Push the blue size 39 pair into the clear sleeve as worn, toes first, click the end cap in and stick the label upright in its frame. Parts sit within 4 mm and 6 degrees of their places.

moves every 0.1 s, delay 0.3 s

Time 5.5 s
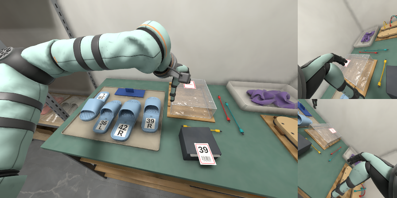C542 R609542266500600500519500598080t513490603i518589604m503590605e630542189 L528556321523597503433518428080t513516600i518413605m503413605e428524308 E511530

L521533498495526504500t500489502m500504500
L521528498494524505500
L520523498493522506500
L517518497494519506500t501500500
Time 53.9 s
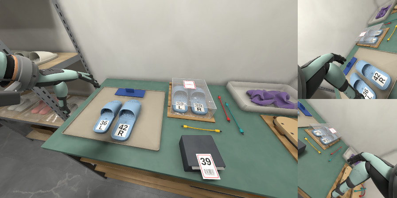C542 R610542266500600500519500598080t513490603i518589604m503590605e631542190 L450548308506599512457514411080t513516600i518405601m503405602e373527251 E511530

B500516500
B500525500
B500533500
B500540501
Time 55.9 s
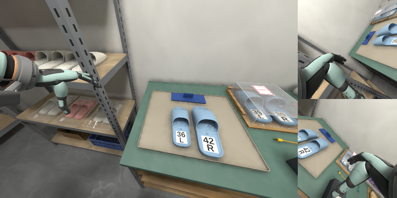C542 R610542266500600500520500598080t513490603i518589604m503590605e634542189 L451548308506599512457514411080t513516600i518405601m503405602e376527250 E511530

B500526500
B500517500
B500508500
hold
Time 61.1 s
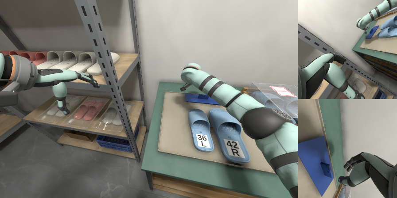C542 R579591372569571486520500598026t513520604i518559606m503559605e576561288 L450548307506599512457514411080t513516600i518405601m503405602e373527250 E511530

hold
hold
R501498497
R502498496
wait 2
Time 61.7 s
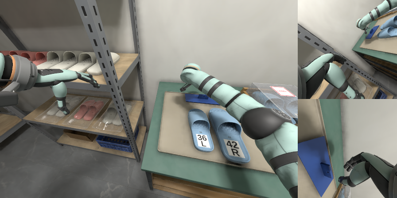C542 R579591372569571486519500598026t513520604i518559606m503559605e576561288 L450548307506599512457514411080t513516600i518405601m503405602e373527250 E511530

hold
R502506498
R505513498
R507518498
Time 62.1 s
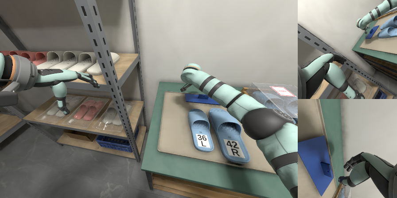C542 R579591372569571486519500598026t513520604i518559606m503559605e577561288 L450548307506599512457514411080t513516600i518405601m503405602e373527250 E511530

R507519498501500501500
R506518498
R505516497
R504514497
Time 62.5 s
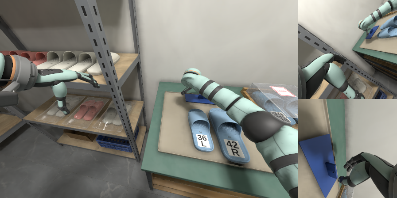C542 R581597372569571486519500598026t513520604i518559606m503559605e577564287 L450548307506599512457514411080t513516600i518405601m503405602e373527250 E511530

R503512497
R502508498
R502504498
R502501498
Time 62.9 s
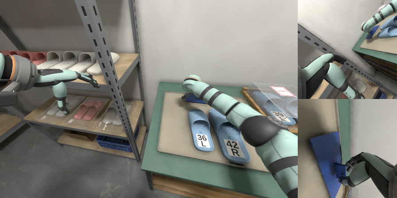C542 R583605372569571487519500598026t513520604i518559606m503559605e578568286 L450548307506599512457514411080t513516600i518405601m503405602e373527250 E511530

hold
hold
hold
Rt500505500i500493500m500495500
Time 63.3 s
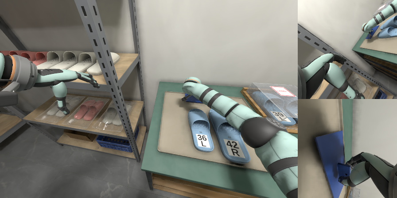C542 R584607372569571487519500598026t513520604i518559606m503559605e578569286 L450548307506599512457514411080t513516600i518405601m503405602e373527250 E511530

hold
Rt500505500i500493499m500495500
Rt500504500i500493499m500495500
Rt500504500i500494500m500495500
Rt500504500m500495500
Rt500505500i500495500m500495500
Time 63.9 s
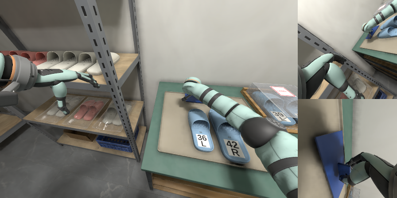C542 R584607372569571487519500598016t513525604i518552606m504554605e578569286 L450548307506599512457514411080t513516600i518405601m503405602e373527250 E511530

Rt500505500i500494500m500495500
Rt500502500i500497500m500495500
Rt500507498i499494498m500498499
Rt502522490i498485493m500494496
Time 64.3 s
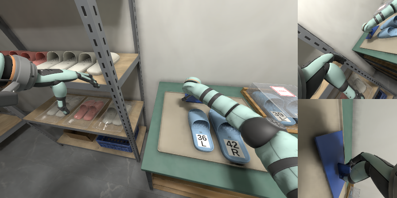C542 R584607372569571487519500598005t513529605i518546606m504548605e578569286 L450548307506599512457514411080t513516600i518405601m503405602e373527250 E511530

Rt505535480i498477486m501490493
Rt506537477i498475484m501488493
Ri497474484
Ri497474485
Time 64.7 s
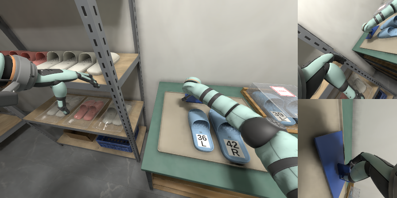C542 R584607372569571487519500598001t513531605i518544606m503545605e578569286 L450548307506599512457514411080t513516600i518405601m503405602e373527250 E511530

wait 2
Lt504498501i500499499
Lt528479503i501492495m500494499
Lt549453494i502486491m500486496
Lt545429477i504479485m500478492
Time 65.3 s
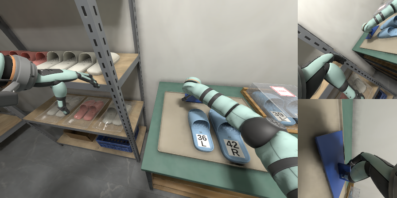C542 R584607372569571487519500598000t513532604i518544606m504545605e579569286 L450548307506599512457514411080t513516600i518405601m503405602e373527250 E511530

Lt514421462i503485488m500473485
Lt488441468
Lt480468483i501496496
Lt488489495i501500500m500499498
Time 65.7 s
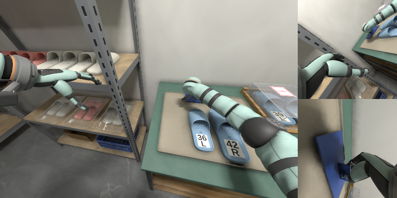C542 R584607372569571487519500598000t513532604i518544606m504545605e579569286 L450548307506599512457514411071t562474595i520390592m503390599e373527250 E511530

Lt496498500i499514508m501509507
Lt500501501i498534511m501529514
Lt501503502i497542503m501546509
Lt503503502i498533495m500543500
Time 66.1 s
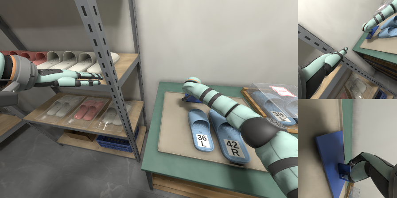C542 R584607372569571487519500598000t513532604i518544606m504545605e579569286 L450548307506599512457514411027t552416564i522382584m503372587e373527250 E511530

Li499516495
Li500506496m500510496
Lm500505497
hold
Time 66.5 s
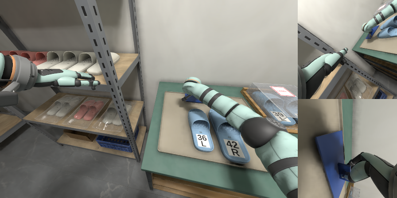C542 R584607372569571487519500598000t513532604i518544606m504545605e579569286 L450548307506599512457514411000t552418566i519426592m504418599e373527250 E511530

R501495498
R501488498
R500480498
R500472498
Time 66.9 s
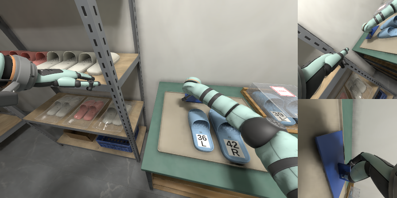C542 R584607372569571487519500598000t513532604i518544606m504545605e579569286 L450548307506599512457514411000t554419567i519432588m504429594e373527250 E511530

R500464498e501481504
R500457499
R501455499
R501458498t506535478i497473483
